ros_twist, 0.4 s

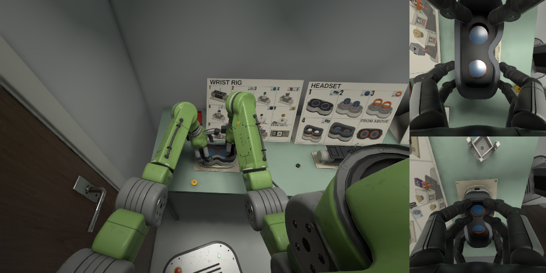R 474 -257 113, 0 0 -100, -93 36 0, 20, tips 18 -18 146, 18 18 146, -18 18 146, -18 -18 146. L 510 -162 76, -11 -31 -94, -94 34 -1, 75, tips 19 45 146, 18 -46 146, -18 -42 146, -18 41 146. Base. Head -17 54. Camera 103 -23 786, 55 -17 -81, -30 -95 0

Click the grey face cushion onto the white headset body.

right_twist: {linear: {x: -0.001, y: -0.002, z: -0.018}, angular: {x: 0.00, y: 0.00, z: 0.00}}
right_gripper: {position: 0.020}
right_thumb: {thumb_x: 0.000, thumb_y: 0.000, thumb_z: 0.000}
right_index: {index_x: 0.000, index_y: 0.000, index_z: 0.000}
right_middle: {middle_x: 0.000, middle_y: 0.000, middle_z: 0.000}
right_ring: {ring_x: 0.000, ring_y: 0.000, ring_z: 0.000}
left_twist: {linear: {x: 0.000, y: 0.000, z: -0.014}, angular: {x: 0.00, y: 0.00, z: 0.00}}
left_gripper: {position: 0.060}
left_thumb: {thumb_x: 0.000, thumb_y: 0.000, thumb_z: 0.000}
left_index: {index_x: 0.000, index_y: 0.000, index_z: 0.000}
left_middle: {middle_x: 0.000, middle_y: 0.000, middle_z: 0.000}
left_ring: {ring_x: 0.000, ring_y: 0.000, ring_z: 0.000}
cmd_vel: {linear: {x: 0.000, y: 0.000}, angular: {z: 0.000}}
head: {pan: 0.00, tilt: 0.00}
